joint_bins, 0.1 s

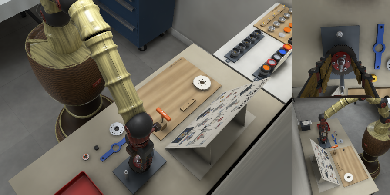R joints 20 32 27 70 0 51 78, 678 -231 90, 0 0 -100, -99 14 0, 50. Torso joints 245. Base. Camera 908 -507 1039, -34 45 -83, 79 61 1

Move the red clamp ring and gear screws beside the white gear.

128 128 128 128 128 129 128 78 128 128 128 128
